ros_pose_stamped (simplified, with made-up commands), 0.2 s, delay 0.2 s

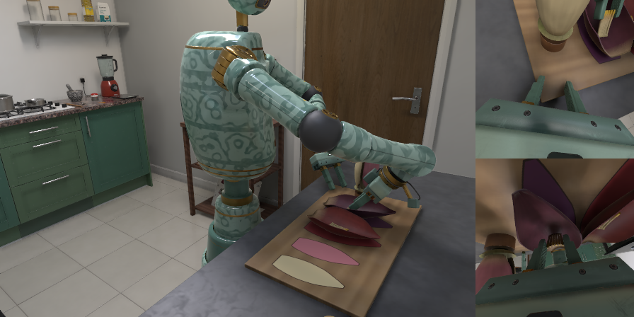R 389 -261 54, -55 32 -78, -49 -87 -1, 32. L 365 -71 27, 34 -55 -76, -85 -53 0, 40. Base. Camera 177 -1156 512, -14 93 -34, 99 13 -4
right_pose: {position: {x: 0.3891, y: -0.2606, z: 0.0538}, orientation: {x: -0.913, y: 0.234, z: 0.322, w: 0.091}}
right_gripper: {position: 0.0322}
left_pose: {position: {x: 0.3651, y: -0.0705, z: 0.0268}, orientation: {x: 0.820, y: -0.456, z: 0.303, w: 0.169}}
left_gripper: {position: 0.0399}
base: {forward: 0.0000, left: 0.0000, turn_left: 0.000}

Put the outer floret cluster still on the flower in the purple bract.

right_pose: {position: {x: 0.3963, y: -0.2648, z: 0.0436}, orientation: {x: -0.913, y: 0.234, z: 0.323, w: 0.090}}
right_gripper: {position: 0.0313}
left_pose: {position: {x: 0.3648, y: -0.0705, z: 0.0225}, orientation: {x: 0.822, y: -0.455, z: 0.298, w: 0.170}}
